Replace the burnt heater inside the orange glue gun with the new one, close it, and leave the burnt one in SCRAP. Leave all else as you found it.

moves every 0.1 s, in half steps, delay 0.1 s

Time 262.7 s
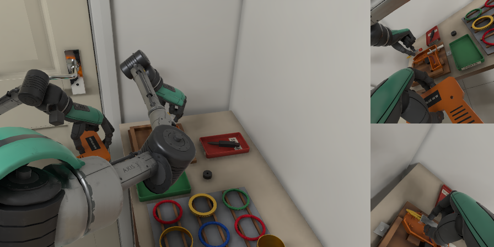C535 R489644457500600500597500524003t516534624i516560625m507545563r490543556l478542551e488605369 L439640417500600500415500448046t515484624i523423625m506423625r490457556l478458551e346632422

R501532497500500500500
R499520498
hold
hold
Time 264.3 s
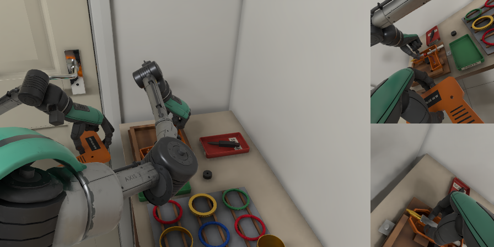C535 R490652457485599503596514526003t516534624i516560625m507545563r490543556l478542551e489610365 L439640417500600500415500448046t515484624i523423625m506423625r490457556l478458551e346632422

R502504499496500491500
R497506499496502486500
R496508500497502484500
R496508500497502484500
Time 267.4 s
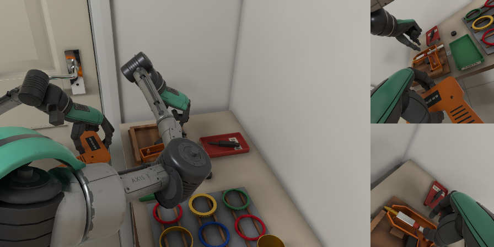C535 R492640447500600500597500524009t515529625i515565626m507542573r490541564l478539559e495607361 L439640417500600500415500448046t515484624i523423625m506423625r490457556l478458551e345632422

Le509522478
Le520544453
Le525556437
L500498500e531552434
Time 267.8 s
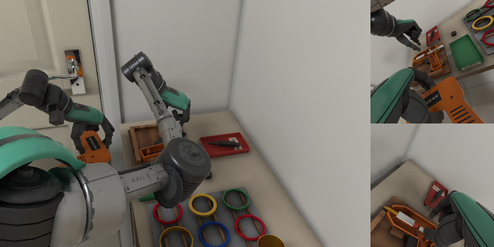C535 R492640447500600500597500524010t515529624i515565626m507543574r490541566l478539559e495607361 L439640417500600500414500448046t515484624i523423625m506423625r490457556l478458551e348639415

Le533546434
Le523530451
hold
hold
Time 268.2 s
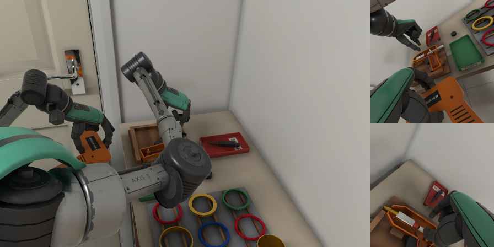C535 R492640447500600500597500524010t515529624i515565626m507543574r490541566l478539559e495607361 L439640417500600500415500448046t515484624i523423625m506423625r490457556l478458551e353645405

hold
R508500489500486500500
R517498476500468500500
R527496463501452502500
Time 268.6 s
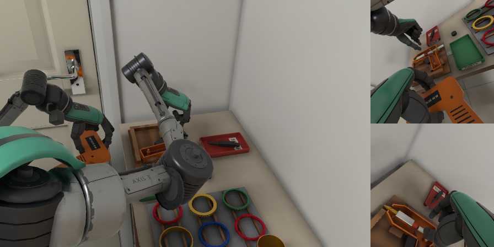C535 R493640446500600500595500530010t515529624i515565626m507543574r490541566l478539559e496607360 L439640418500600500415500448046t515484624i523423625m506423625r490457556l478458551e353645405

R531496459501444502500 L502500499
R534496455501442502500e559492410 L511500508500504500500
R532496456501440502500 L526502521500508500500
R532496456499440503500 L546502540500514500500
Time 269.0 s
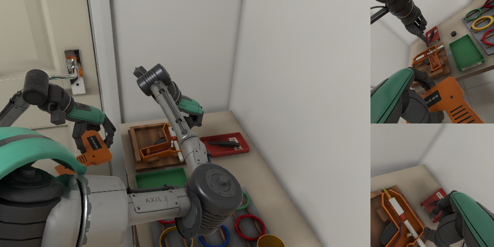C535 R499639437501600500577499563010t515529624i515565626m507543574r490541566l478539559e508607344 L441640418500600500414500450046t515484624i523423625m506423625r490457556l478458551e353645406

R532498456499440503500 L563504554500518500500
R535500457501440502500 L575504564498522501500
R534506455501438502500 L579504569497524499500
R534510455501438502500 L577504568497522499500e547458547
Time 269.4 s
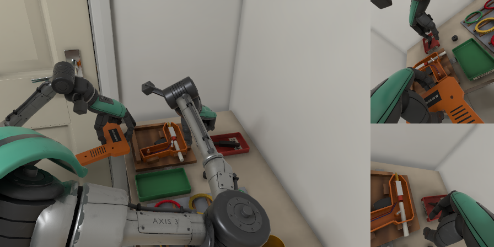C535 R507639427501600500539500592010t515529624i515565626m507543574r490541566l478539559e516604322 L456641431499600498407498464046t515484624i523423625m506423625r490457556l478458551e365640413

R532516456501440502500 L569504562499520498500e539456546
R532526456501440502500 L553504546500514500500e530464535
R530532457501442502500 L536502529501510497500e518474525
R527530463501450502500 L518500514e505484515
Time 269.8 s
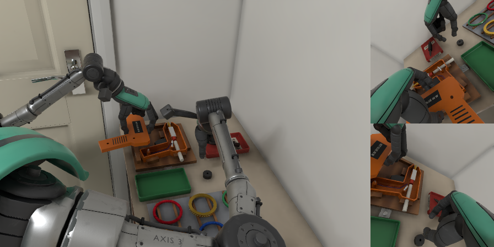C535 R513644418500600500499500600010t515529624i515565626m507543574r490541566l478539559e518601310 L467642441498600498403498474046t515484624i523423625m506423625r490457556l478458551e371632420

R520522473501462502500
R511512486500478500500 L498498501500500500500
R504506494
hold
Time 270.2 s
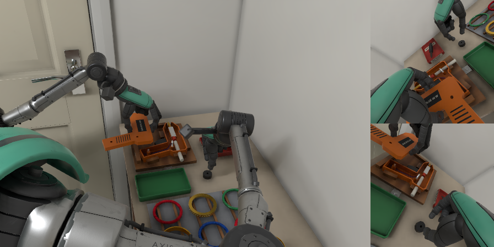C535 R516647415500600501481499598010t515529624i515565626m507543574r490541566l478539559e518601308 L467642442499600498403498475046t515484624i523423625m506423625r490457556l478458551e371631421

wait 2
Rt500499500i500502500m499500501
Rt500490502i500512502m499501512
Rt500476502i501525502m498512533 L500500500
Rt500465499i504534499m498542547
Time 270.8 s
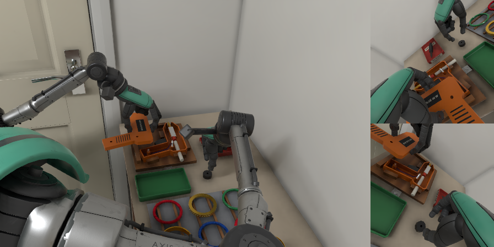C535 R516647415501600500481500598026t515520626i515577628m506544588r490541566l478539559e518601308 L467642442499600498403498475046t515484624i523423625m506423625r490457556l478458551e371631421

Rt500468497i508527497m499554539
Ri507517497m502550518
Rm502529503
hold
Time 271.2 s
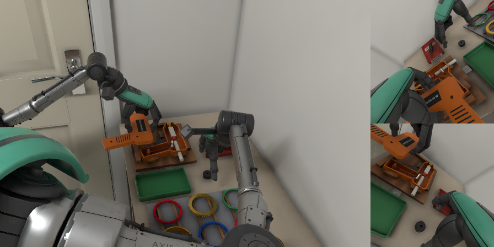C535 R516647415501600500481500598096t515488623i523605624m506602626r490541566l478539559e518601308 L468642442499600498403498475046t515484624i523423625m506423625r490457556l478458551e371631421

hold
Rt500505501i500492501m500493499 L512500503
Rt500511501i500486501m500488499 L528500507e516482510
Rt500513501i500486501m500488500 L547500511e525464524
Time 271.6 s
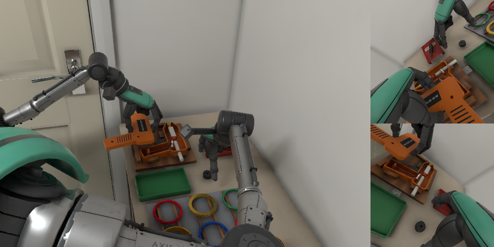C535 R516647415501600500481500598096t515490624i523600625m506602625r490541566l478539559e518601308 L469642442499600498403498475046t515484624i523423625m506423625r490457556l478458551e372631421

Rt500513500i500489499m500488500 L561500517e533452528
Rt500512500i500489500m500487500 L569500520e548456517
Rt500513500i500489500m500488500 L571500519501500497500e556462502
Rt500513500i500487500m500488500 L566502517
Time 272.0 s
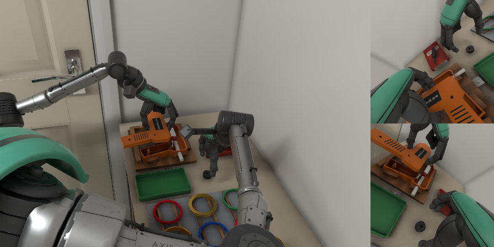C535 R516647415501600500481500598059t515509624i523583625m506584625r490541566l478539559e518601308 L483642446498600498403498475046t515484624i523423625m506423625r490457556l478458551e382621425

Rt500512500i500489500m500488500 L558504515
Rt500509500i500495500m500495500 L537512509
Rt500502500i500497500m500495500 L520516504
Rt500502500 L505512502
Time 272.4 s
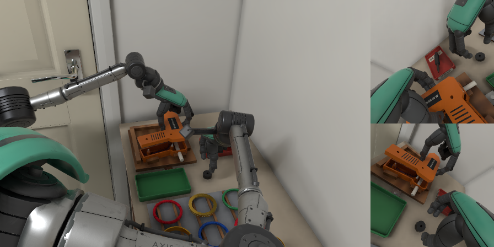C535 R516647415501600500481500598038t515520624i523573625m506574625r490541566l478539559e518601308 L491644448499600498403498475046t515484624i523423625m506423625r490457556l478458551e389617423

Ri500498500m500499500
Rt501506499i500496499m500497499r500500499l501500499
Rt500501500i500499500m501500500r500500501l500500501
Rt500505500i500498500m500497500r500499500l501500500
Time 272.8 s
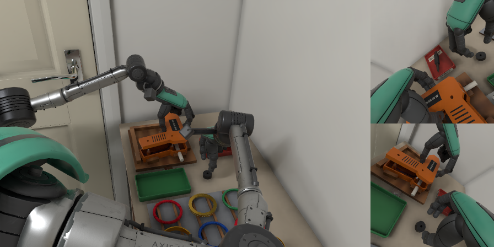C535 R516647415501600500481500598033t515523624i523570625m506571625r490541565l479539559e518601308 L492645448499600498403499475046t515484624i523423625m506423625r490457556l478458551e390617423

R500506500t500499500i500501500m500501500l500500501 L500502500499500498500
R499516498t500505499i500498499m500498499r500500499l500500499 L501508502498502496500
R498528496t500498500i500501500m500500501r500500501l500499500 L501514502498502496500
R499534498m500500501r500500501 L500516500
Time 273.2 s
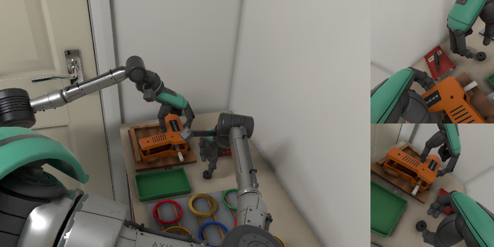C535 R516650415501600500481500598029t515526624i523569625m506570624r490540565l479539559e517602307 L492647448501600498403500476046t515484624i523423625m506423625r490457556l478458551e389618423

R499532498l500500501 L499516498
R499526498 L500518500
R499520498 L500518500
R500518500 L500518500t501468492i500516497
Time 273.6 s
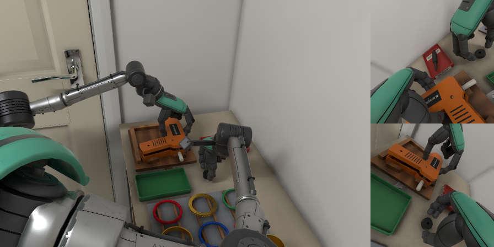C535 R516656414500600500481500598033t515523624i523570625m506571625r490540566l478539560e517603307 L492650448501600497403501476046t515484624i523423625m506423625r490457556l478458551e389619422

R500514500 L500514500
hold
hold
Lt501470492i498515497
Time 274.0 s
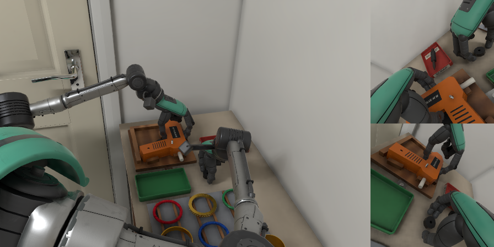C535 R516658414501600500481500598033t515523624i523570625m506571625r490540566l478539560e517604307 L492652448501600497403500476046t515485624i524424625m507423625r490457556l478458551e389620422

hold
Rt500502500i500498500m500497500 Lt501477495i499511498m499511497
Rt500505500i500496500m500495500 Lt500492499i500504499m500504499
Rm500495500 Lt500501500i501500500m500499500
Rt500504500i500496500m500496500 Lt500501500i500499500m500499500
Rt500504499i500498500m500497499r500500499 Lt500501500i500498500m500498500
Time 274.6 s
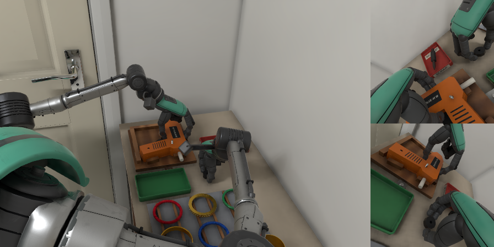C535 R516658414501600500481500598024t515527624i523566625m506566626r490540566l478539560e517604307 L492652448501600498403500476050t515487624i525422625m506422625r490457556l478458551e389620422

Rt501518495i499491498m500491496r500500498l501500498 Lt500502500i500497500m500498500
Rt500501500i500499500m500498499r500500499l501500500 Lt500506500i500494500m500494500r500501501l500501501
Rt501512497i500494498m500493498r500501499l500500498 Lt500510500i500491500m500491500r500501502
Rt502522492i499488496m499488495r500500497l500500497 Lt500510500i499493500m500493500r500502506l501502505
